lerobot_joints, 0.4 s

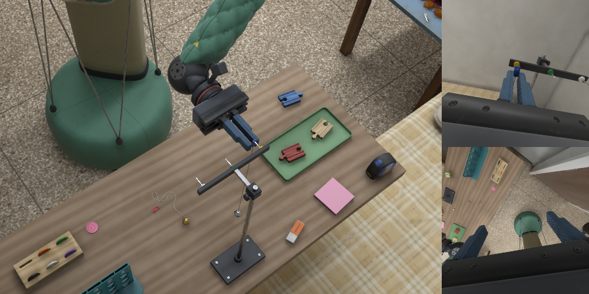R joints 118 15 -84 73 -67 109 -117, 792 64 579, 0 0 -100, 0 -100 0, 110. L joints -23 133 4 126 18 -85 -49, 735 578 365, 70 71 0, 71 -70 0, 9. Torso joints 612. Camera 1319 545 1312, -51 -2 -86, -13 99 5
{"right_j1.pos": 117.8, "right_j2.pos": 14.5, "right_j3.pos": -84.0, "right_j4.pos": 72.6, "right_j5.pos": -67.4, "right_j6.pos": 109.3, "right_j7.pos": -116.6, "right_grip.pos": 100, "left_j1.pos": -23.3, "left_j2.pos": 132.8, "left_j3.pos": 3.6, "left_j4.pos": 125.9, "left_j5.pos": 18.1, "left_j6.pos": -85.1, "left_j7.pos": -48.6, "left_grip.pos": 8, "t1.pos": 612.0}

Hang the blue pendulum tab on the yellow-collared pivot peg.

{"right_j1.pos": 117.8, "right_j2.pos": 14.5, "right_j3.pos": -84.0, "right_j4.pos": 72.5, "right_j5.pos": -67.4, "right_j6.pos": 109.3, "right_j7.pos": -116.6, "right_grip.pos": 100, "left_j1.pos": -23.6, "left_j2.pos": 132.8, "left_j3.pos": 3.6, "left_j4.pos": 125.4, "left_j5.pos": 17.9, "left_j6.pos": -84.7, "left_j7.pos": -48.7, "left_grip.pos": 0, "t1.pos": 612.0}
